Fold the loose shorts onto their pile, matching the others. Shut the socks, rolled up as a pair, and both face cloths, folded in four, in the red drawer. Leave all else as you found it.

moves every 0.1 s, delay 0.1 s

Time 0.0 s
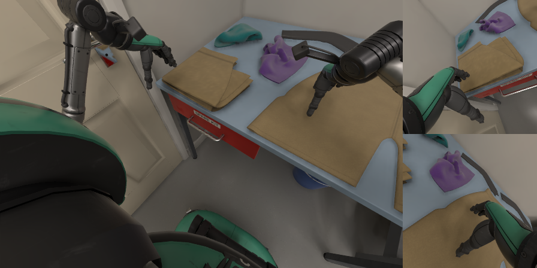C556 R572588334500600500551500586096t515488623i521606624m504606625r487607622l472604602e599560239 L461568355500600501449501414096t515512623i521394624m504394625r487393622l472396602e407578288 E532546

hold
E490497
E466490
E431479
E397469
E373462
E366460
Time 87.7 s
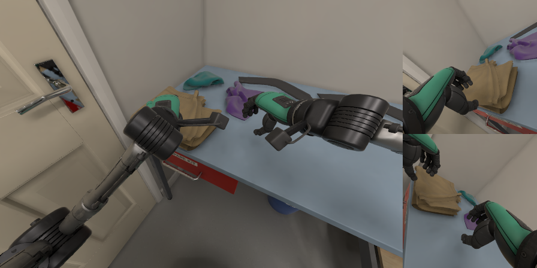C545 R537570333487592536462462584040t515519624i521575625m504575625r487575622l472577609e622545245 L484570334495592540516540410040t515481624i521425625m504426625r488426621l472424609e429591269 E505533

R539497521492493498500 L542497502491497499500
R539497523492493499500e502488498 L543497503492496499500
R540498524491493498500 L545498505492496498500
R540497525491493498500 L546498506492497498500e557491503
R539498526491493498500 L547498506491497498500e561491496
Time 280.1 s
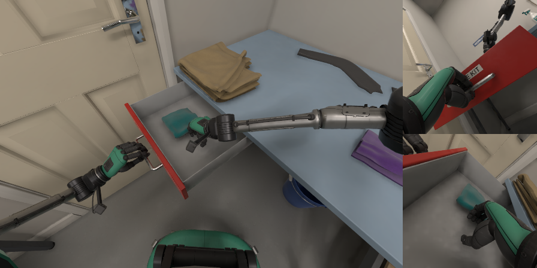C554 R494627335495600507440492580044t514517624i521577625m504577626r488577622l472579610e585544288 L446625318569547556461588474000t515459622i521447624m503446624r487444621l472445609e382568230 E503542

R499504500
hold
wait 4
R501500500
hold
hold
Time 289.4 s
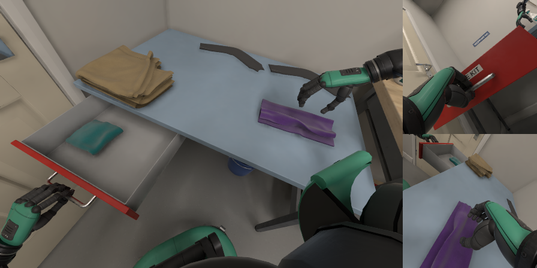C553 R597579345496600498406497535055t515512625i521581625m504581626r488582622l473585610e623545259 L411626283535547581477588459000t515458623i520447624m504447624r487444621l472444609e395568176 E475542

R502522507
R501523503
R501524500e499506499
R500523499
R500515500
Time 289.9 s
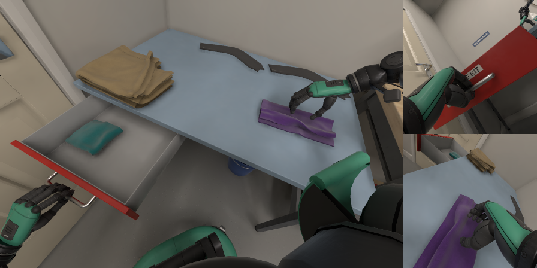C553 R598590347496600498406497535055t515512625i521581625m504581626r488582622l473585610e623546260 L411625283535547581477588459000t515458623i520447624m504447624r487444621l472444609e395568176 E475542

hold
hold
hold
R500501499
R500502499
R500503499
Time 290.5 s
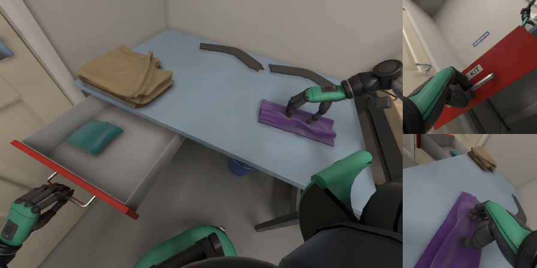C553 R598593347496600498406497535055t515512625i521581625m504581626r488582622l473585610e623546259 L411625283535547581477588459000t515458623i520447624m504447624r487444621l472444609e395568176 E475542

R499503500 Lm500502499l501506498
R500504500
R500504500
R500504499
R499503499
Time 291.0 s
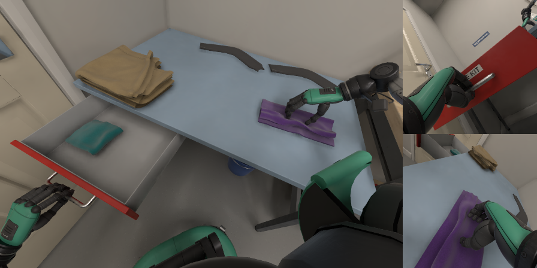C553 R598595347496600498406497535055t515512625i521581625m504581626r488582622l473585610e623546260 L411625283535547581477588459000t515458623i520447624m504447624r487444621l472444609e395568176 E475542

R500504499
R500504500
Rm500501500
hold
R500503499500500501500
Rm501501500
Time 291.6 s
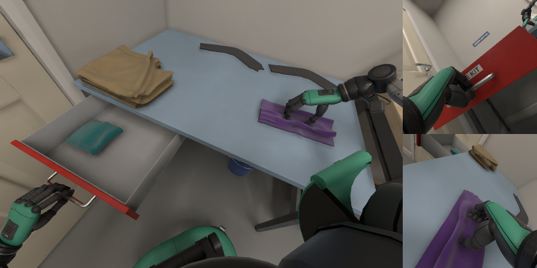C553 R598596347496600498406497535055t515511624i521581625m504582625r488582622l473585610e623546260 L411625283535547581477588459000t515458623i520447624m504447624r487444621l472444609e395568176 E475542

Ri500501500
Rt500501500
Ri501501500m500501500
Rt500503500i500497500m500498500r500497500l500499500
Rt500505500i500495500m500495500r500495500l500496500
hold
Ri500495500m500495500r500495500l500497500
Rt500505500i500495500m500495500r500494500l500497500
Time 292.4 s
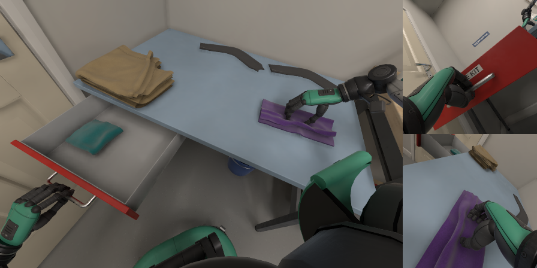C553 R598596347496600498406497535050t515512624i521578625m504578625r488577622l473581610e623546260 L411625283535547581477588459000t515458623i520447624m504447624r487444621l472444609e395568176 E475542

Ri500495500r500494500l500497500
Rt500505500i500495500m500495500r500494500l500497500
Rt500505500i500495500m500495500r500494500l500497500
Rt500505500i500495500r500494500l500497500
R501504500t501506500i500494500m500496500r500494499l500497500
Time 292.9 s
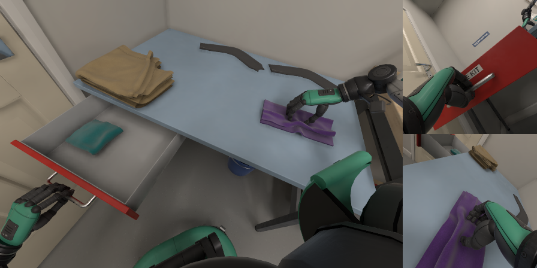C553 R597596347496600498406497535041t514515624i521571626m504571625r488569622l473577610e623546260 L411625283535547581477588459000t515458623i520447624m504447624r487444621l472444609e395568176 E475542

Ri500494500m500496500r500494499l500497500
R500503500t500506500i500494500m500496500r500494500l500496500
Rt500506500i500494500m500496501
Rt500507500i500494500m500496501r500495500l500496500
Rt500507500i500493500m500496501r500494500l500495500 Lt506467481i499517492r500502499l503506498
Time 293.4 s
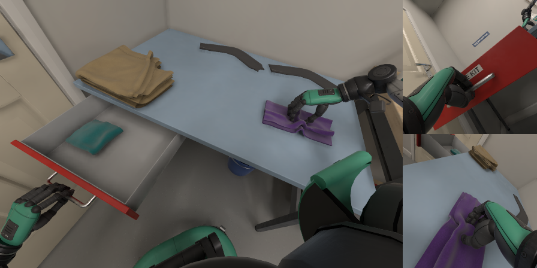C553 R597596347496600498406496535030t515519625i521563626m504565625r488561622l473572610e623546260 L411625283535547581477588459000t515458623i520447624m504447624r487444621l472444609e395568176 E475542

Rt500507500i500493500m499495500r500494500
Rt500507500i500492500m499495500r500494500l500495500
Rt500507500i500492499m500495500r500494499l500495500 Li496513494
Rt500508500i500491499m500495500r500494499l500494500 Li496512495
Rt500509499i500492498m500495500r500494500l500494500
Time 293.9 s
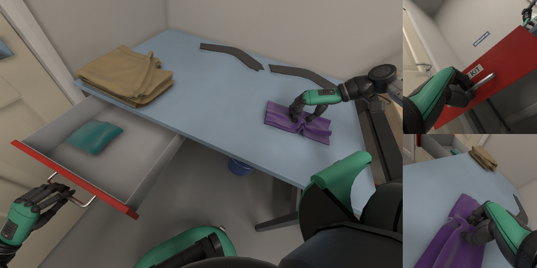C553 R597596347495600498406496535015t515525625i521554626m504557625r488552622l472564610e623546260 L411625283535547581477588459000t516458623i522447624m504447624r487444621l473444609e395568176 E475542

Rt500504499m500495500l500494500 Li498517492l501506498
Rm500495500l500494500 Li497516492
Ri499499500m500494500l500494500 Li497515493
Rm500494499l500494500 Li498516492
Rt501514497i499494498m500497498l500493499 Lt505467481i501521489
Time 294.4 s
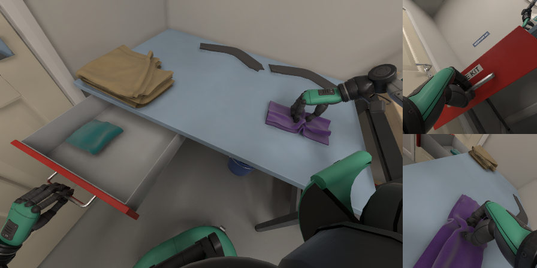C553 R597596347495600498406496535010t515525625i521550626m504551626r488548622l472555610e623546260 L411626283536547581477588459000t515458623i519446624m504447624r486443621l472444609e395568176 E475542

R502503499t503532490i499485494m501493496 Li499518491
Rt506546479i498477488m501490493 Li498516492
R501504500t507548476i498475487m501488493
Rm502487493
Rt507546476i498474486
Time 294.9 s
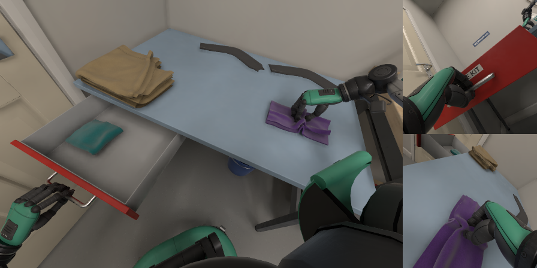C553 R598596347495600499406496535005t515529625i521549625m506550625r488548622l472549609e623546260 L411625283535547581477588459000t516458623i521447624m504447624r487444621l473444609e395568176 E475542

Rt506547476m499487493
R501503499m501486493
Rt507548475
R501504499
Rm502486493
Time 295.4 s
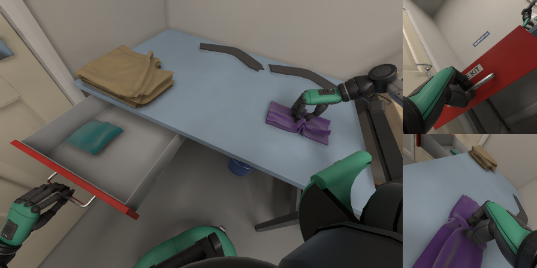C553 R598596347495600499406496535004t515530625i521549625m504549625r488548622l472549609e623546260 L411625283535547581477588459000t516458623i521447624m504447624r487444621l473444609e395568176 E475542

hold
hold
hold
R501503499t507549475 Ll500506498
R501504499
R501504499
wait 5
R501503499
hold
R501504499
Rm503486492
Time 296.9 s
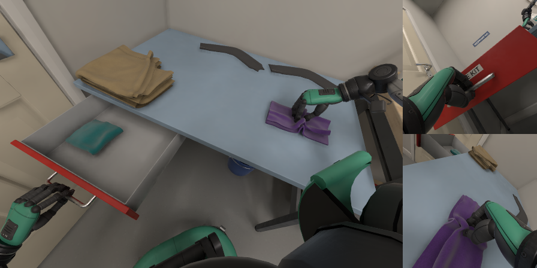C553 R598596347495600499406496535004t515530625i521549625m503548626r488548622l472549609e623546260 L411625283536547581477588459000t516458623i521447624m504447624r487444621l472444609e395568176 E475542

hold
hold
R501493499
R501483499 Lt503468481
R500475500499501501500
R499472499 Ll500506499
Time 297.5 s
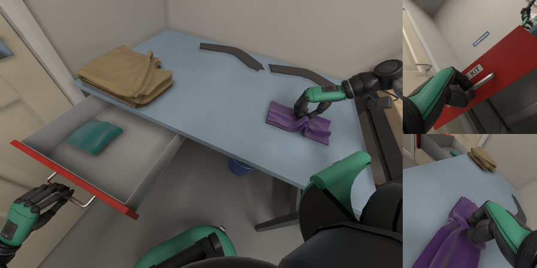C553 R598590347495600498407496535004t515531625i521550626m504549626r488547622l472549609e623545259 L411625283535547581477588459000t516458622i521447624m504447624r487444621l472444609e395568176 E475542

R498471498501501502500 Lt504468482
R497470498502501503500
R495470498502501503500e500502497
R493470497501501503500e499504500
R492473496501501503500
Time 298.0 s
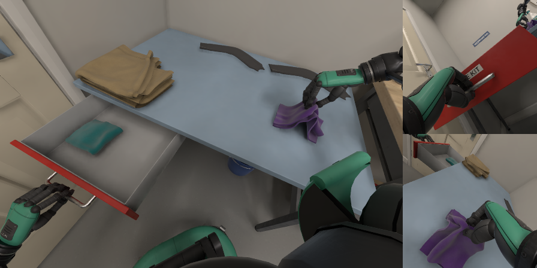C553 R595575346491600500407491537004t515531625i522550626m504549626r488547622l472549609e623545258 L411625283535547581477588459000t516458622i521447624m504447624r487444621l472444609e395568176 E475542

R491475496501501503500
R490481496501501503500
R489483496502501503500
R488487497502502504500
R487488497502501504500 Lt503468482
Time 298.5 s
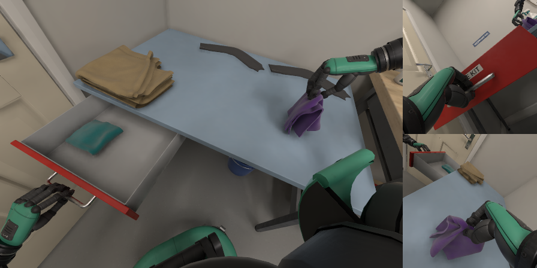C553 R590566345486599504409486538004t515531625i522550626m504550627r488547622l472549609e623546257 L411626283535547581477588459000t516458622i521447624m504447624r487444621l472444609e395568176 E475542

R485490498502501504500
R483490498502501503500
R480491498501501503500
R478492498501501503500
R476492498502501503500
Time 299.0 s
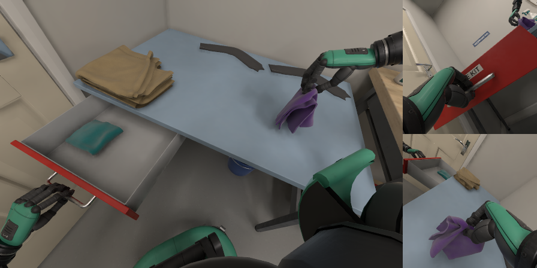C553 R580561344481598506410480540004t515531625i522551626m504550627r488547622l472549609e623547256 L411626283535547581477588459000t516458622i521447624m504447624r487444621l472444609e395568176 E475542

R475493498502502504500e499505499
R473493499502502504500e499504500
R471495499502501504500e499503502
R469495500502501503500e500500502
R468497499502501503500e500498503
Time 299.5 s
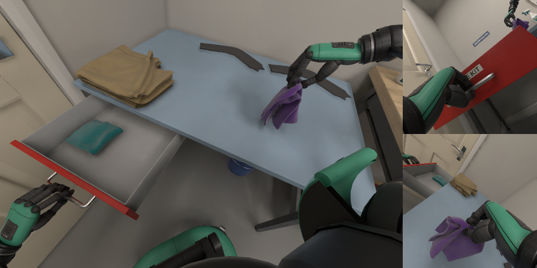C553 R566558343475596510413473541004t514532625i522551626m504550627r488548622l472549609e623548256 L411625283535547581477588459000t516458622i521447624m504447624r487444621l472444609e395568176 E475542

R466497500502501503500e500497505
R468498499502501503500e500498504
R479499499e499500505
R492499500e500500501
hold
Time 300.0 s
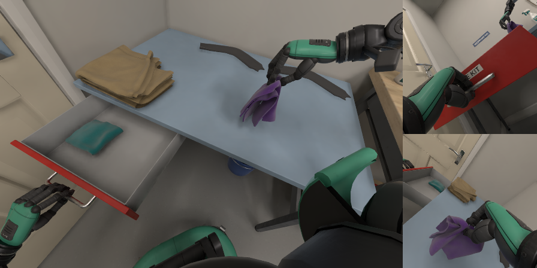C553 R554558344473595512414470541004t514532625i522551626m504550627r488548622l472549609e623547259 L411625283535547581477588459000t516458622i521447624m504447624r487444621l472444609e395568176 E475542

R501499500500500501500
hold
hold
R500500499
hold
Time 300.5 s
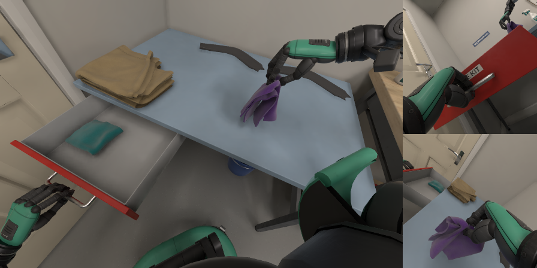C553 R554558344472595512414469541004t514532625i522551626m504550627r488548622l472549609e623547258 L411626283535547581477588459000t516458622i521447624m504447624r487444621l472444609e395568176 E475542

Ll501507498
hold
hold
hold
hold
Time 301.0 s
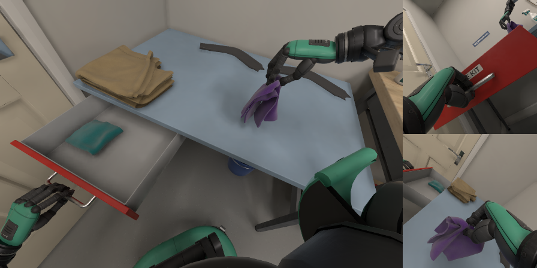C553 R554558343472595512414469541004t514532625i522551626m504550627r488548622l472549609e623547258 L411626283535547581477588459000t516458622i521447624m504447624r487444621l472444609e395568176 E475542

hold
hold
hold
hold
hold
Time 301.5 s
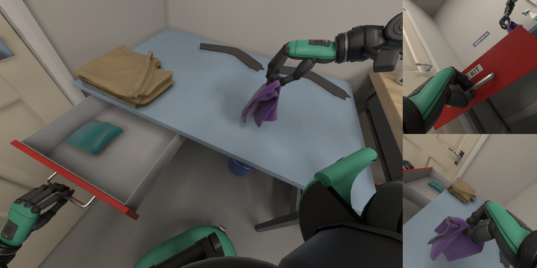C553 R554558343472595512414469541004t514532625i522551626m504550627r488548622l472549609e623547258 L411626283535547581477588459000t516458622i521447624m504447624r487444621l472444609e395568176 E475542

hold
hold
hold
hold
hold
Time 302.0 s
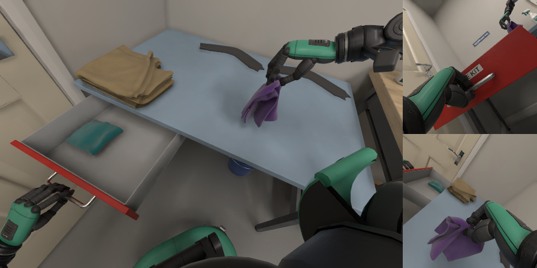C553 R554558343472595512414469541004t514532625i522551626m504550627r488548622l472549609e623547258 L411626283535547581477588459000t516458622i521447624m504447624r487444621l472444609e395568176 E475542

hold
hold
R484496495500500498500
R468494491499500497500
R458493488498500496500 Lm500501499r501502500
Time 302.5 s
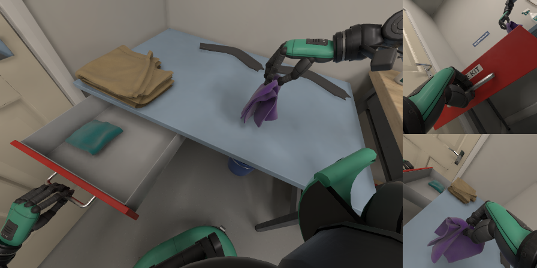C553 R548557342474596512414472542004t514532625i522551626m504550627r488548622l472549609e623545260 L411626283535547581477588459000t516458622i521447624m504447624r487444621l472444609e395568176 E475542

R459493488498500496500
R459494487498500496500e496487524
R460496487499500496500 Lr500503499
R460497487499500496500
R460497487498500496500
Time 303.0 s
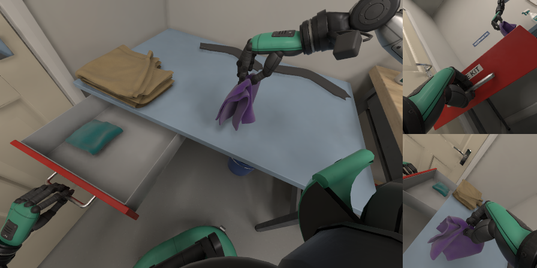C553 R528555335482598509412480543004t514532625i522551626m504550627r488547622l472549609e621537272 L411625283535547581477588459000t516458622i521447624m503447624r487444621l472444609e395568176 E475542

R459497487498500496500
R460498487498500496500
R460499487498500496500
R460499486498500496500
R460499486499500496500
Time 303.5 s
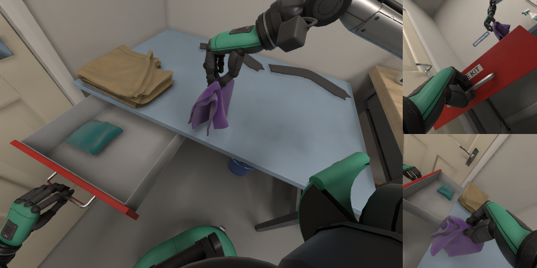C553 R508554329489599505411488543003t514532625i522551626m504550627r488547622l472549609e613526289 L411625283535547581477588459000t516458622i521447624m503447624r487444621l472444609e395568176 E475542

R459500485499500496500e470474533
R458502484498500496500e467471532 Lt502468482r501503499
R457503484498500496500
R457505483498500495500
R457506483498500495500
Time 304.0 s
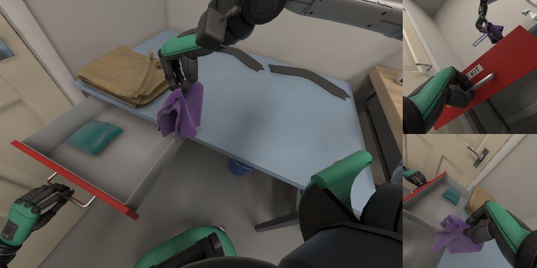C553 R485556320499600501410498543003t514532625i522550626m504550627r488547622l472549609e596513305 L411626283535547581477588459000t515458622i521447624m503447624r487444621l472444609e395568176 E475542

R458507482498500496500e453477522
R459508483498500496500
R462510485498500496500 Lr500504499
R464512486497500496500
R467513488497500496500
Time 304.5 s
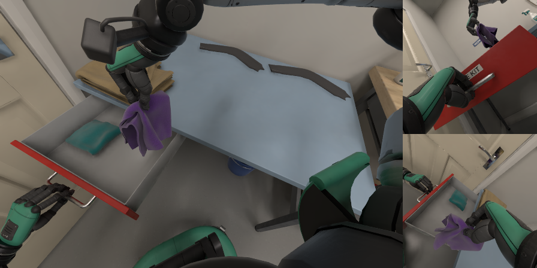C553 R467561313506600497410506543003t514532625i522550626m504550627r488547622l472549609e572504314 L411626283535547581477588459000t515458622i521447624m503447624r487445622l472444609e395568176 E475542

R470515490498500496500
R474521492498500496500e463498505
R477529494498500496500
R482536496498500496500 Lr501504498
R487540498498500496500
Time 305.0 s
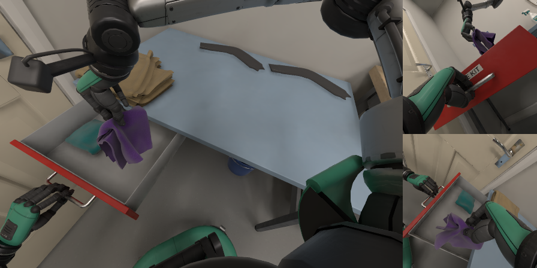C553 R455573309514599493411515543003t514532625i522550626m504550627r488547622l472549609e553505317 L411625283535547581477588459000t515458622i521447624m503447624r487445622l472444609e395568176 E475542

R493541500498500496500 Lt503468483
R496541501498500496500e483516504
R498542501498500496500e484515503
R499539500499500496500e484515502
R499526500e492511502 Lt503468482
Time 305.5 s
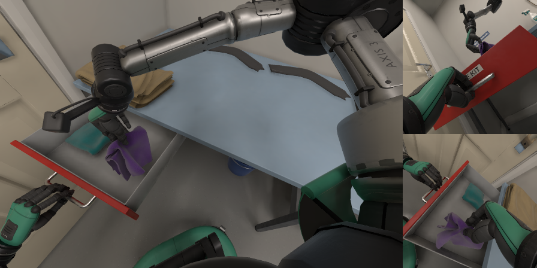C553 R452594309521597490412524542003t514532625i522550626m504550627r488547622l472549609e544514319 L411625283535547581477588459000t515459623i521447624m503447624r487445622l472445609e395568176 E475542

hold
hold
R501499499
hold
hold
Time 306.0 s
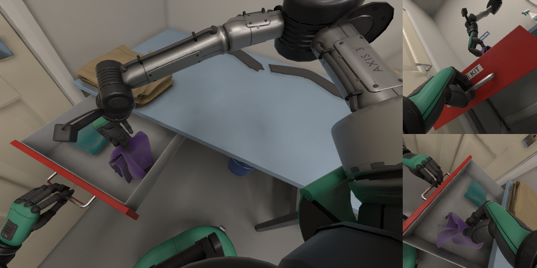C553 R452597309522597490412524542003t514532625i522550626m504550627r488547622l472549609e543515320 L411625283535547581477588459000t515459623i521447624m503447624r487445622l472445609e395568176 E475542

hold
Li498515493
hold
Li499517492
Li502521489m500501500
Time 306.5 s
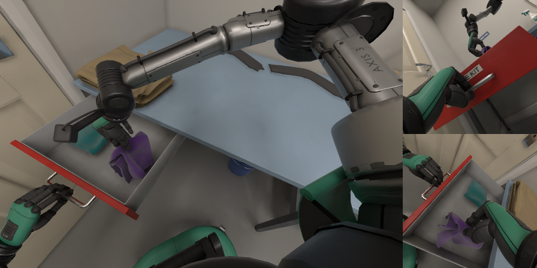C553 R452597309522597490412524542003t514532625i522550626m504550627r488547622l472549609e543515320 L411625283535547581477588459000t514459623i518447624m503447624r487445622l471445609e395568176 E475542

Li501520490
Li498515493l502507497
hold
Li499516492
Li502520489
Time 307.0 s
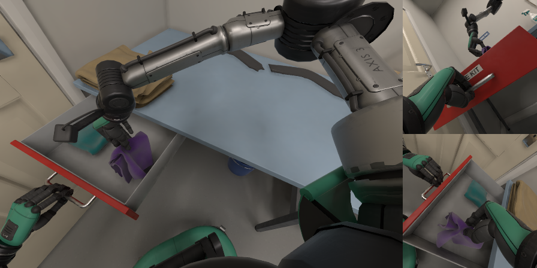C553 R452597309522597490412524542003t514532625i522550626m504550627r488547622l472549609e543515320 L411625283535547581477588459000t514459623i517447624m503447624r487445621l471445609e395568176 E475542

Li502521489
Li501519490
Li500517491
Li499515493
Li498514493
hold
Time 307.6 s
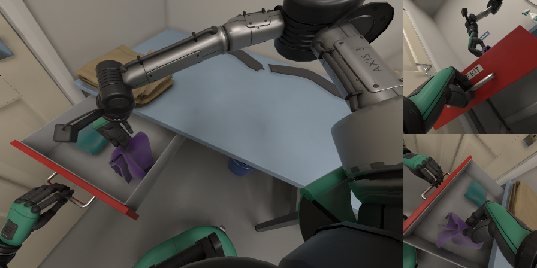C553 R452597309522597490412524542003t514532625i522550626m504550627r488547622l472549609e543515320 L411625283535547581477588459000t515459623i523448624m503447624r487446621l472445609e395568176 E475542

Li497512494
Li501519490
hold
Li500517491
Li499516492
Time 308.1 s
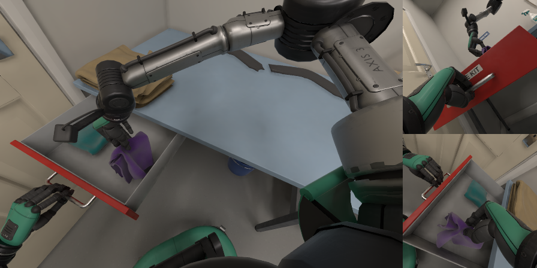C553 R452597309522597490412524542003t514532625i522550626m504550627r488547622l472549609e543515320 L411625283535547581477588459000t515458623i520448624m503447624r487446621l472445609e395568176 E475542

hold
Li498513494
Lt501468483i495504499m501506496r500502499l498506498
R500500500
R498507501499500498500 Li496510496
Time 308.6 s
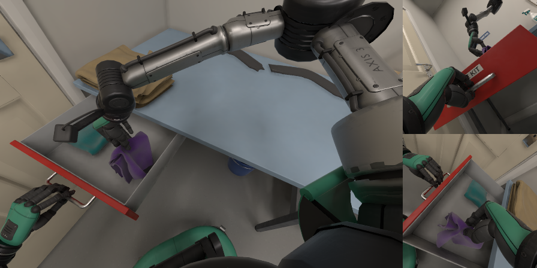C553 R452597309522597490412524542003t514532625i522550626m504550627r488547622l472549609e543515320 L411625283535547581477588459000t514458623i523447625m504449623r487446621l471445609e395568176 E475542

R495515502498500497500 Li497513494l500506499
R493520503497500496500 Li498514493m501504497l500505499
R491518505497500496500 Lt504468483
R488514506498500496500
R484511507498500496500 Lt504468482i497510495m500503498l500506498
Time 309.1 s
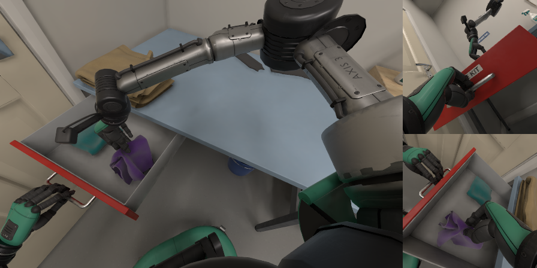C553 R449605311528595486414531541003t514532625i521550625m504550627r488547622l472549609e536521319 L411625283535547581477588459000t514459623i524449624m505449622r487446621l471445609e395568176 E475542

R482509508498500496500 Li497509496l501506498
R480509509498500497500 Li497510495
R480508509499500497500 Li498512494
R481509509499500496500 Li498513494
R482511508499500496500e475511490 Ll501507498
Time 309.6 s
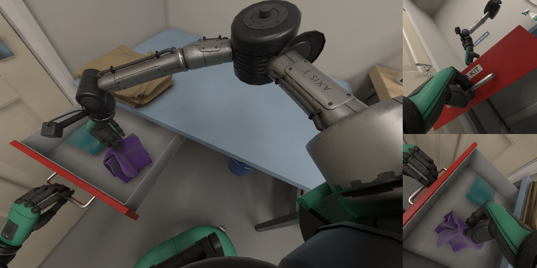C553 R439609315534593483416538539002t514532625i521550625m504549626r488547622l472549609e524527316 L411625283535547581477588459000t514458623i522448624m504448623r487446621l471445609e395568176 E475542

R483512508499500496500e475512489
R483513508499500497500e476515488 Ll502507498
R484514508498500497500e477520487 Lt505468482i498512494
R485515508498500496500e478524484
R486515507499500496500e478527483
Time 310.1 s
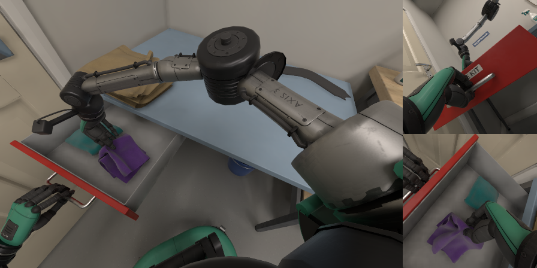C553 R431616319540589480419545538002t514532625i521549625m504549626r488547622l472549609e512536310 L411625283535547581477588459000t514458623i522448624m504449623r487446621l472445609e395568176 E475542

R487516506499500497500e478526480
R487517506499500498500e477525476 Ll502507498
R488518506499500498500e474522471
R490519505500500497500e467519461
R493514503500500498500e472512464
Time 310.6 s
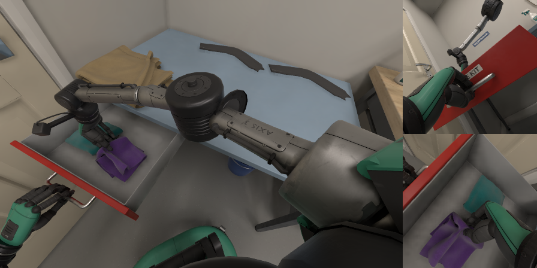C553 R425625322544587478421550537002t514532625i521549625m504549626r488547622l472549609e499548296 L411625283535547581477588459000t514458623i522448624m504449623r487446621l472445609e395568176 E475542

Re485505479
Lt505468482m500502499l503507497
hold
hold
hold
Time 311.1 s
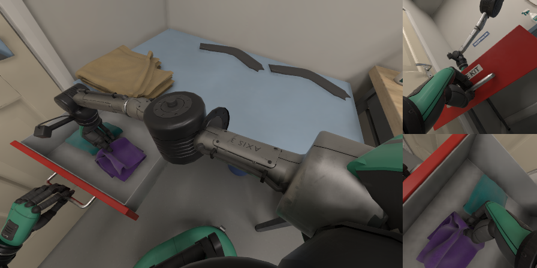C553 R424626322545587478422550537002t514532625i521549625m504549626r488547622l472549609e496550291 L411626283535547581477588459000t515458623i522448624m504448623r487446621l472445608e395568176 E475542

Rt506543478i497478488m501488493r500502500l500502501 Lt506468482l502506498
Rt503525490i499494496m500501497r499508500l498509502
Rt501501498i500513501m500511498r499518500l499518501
Rt500492500i499518501m498515500r500520500l501520500
Rt501489500i499520499m499516499
Rt500488501i499513499m499515500l501507499
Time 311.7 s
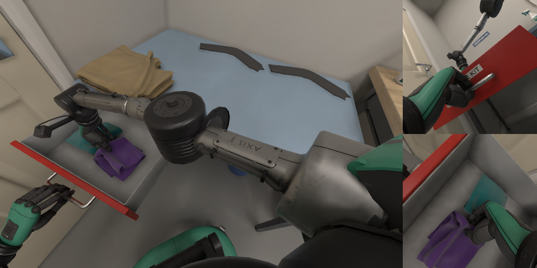C553 R424626322545587478422550537017t515530624i521563626m504562625r487565622l471568610e496550291 L411626283535547581477588459000t515458623i522448624m504448623r487446621l472444608e395568176 E475542

Rt500496500i500504499m499512499
Ri500499500
Rt500502500
Rm500501500l501500500
Ri500499500m501499500
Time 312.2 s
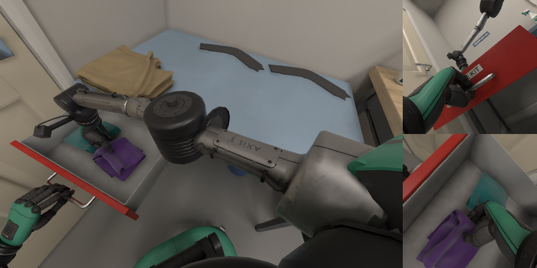C553 R424626322545587478422550537033t515524624i521570625m504574624r487569622l473571609e496549291 L411626283535547581477588459000t515458623i522448624m504448623r487446621l472445608e395569176 E475542

Rm501498500 Lt506468482
Rm501497501
Rm500497501
R499496500501500501500m500497501 Ll503506498
R495490501502500502500m500497500 Li498512495
R494485503502500504500
R495483502502500505500e518495521 Ll502506498
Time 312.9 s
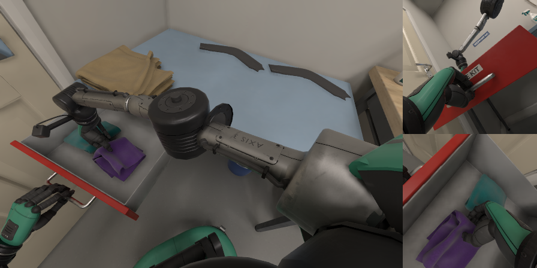C553 R423624323543588480421548538030t515524624i521569625m504570625r487569622l473571609e498548294 L411626283535547581477588459000t515458623i521448624m504448623r487446621l473444608e395568176 E475542

R499482502503500506500e527498528 Li499514493m500502499
R501482500504500508500e530498528 Li500515493
R503480499504500509500 Lt507466481i500517492m500503499
R505481497504500508500 Li499515493r501503499
R505486496503500506500 Li496508497
